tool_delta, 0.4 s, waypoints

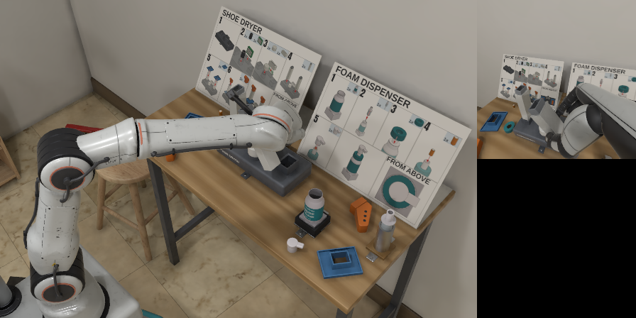R 24 961 1018, -38 85 38, 70 0 71, 19, tips 22 39 176, 23 93 178, 9 64 89, -14 61 79, -31 60 72. Base. Camera 1966, -2 72 69, 100 3 0

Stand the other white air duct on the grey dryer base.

R473546474500541500485t503531490i504469489m500500500r499500500l501500501 B500500500
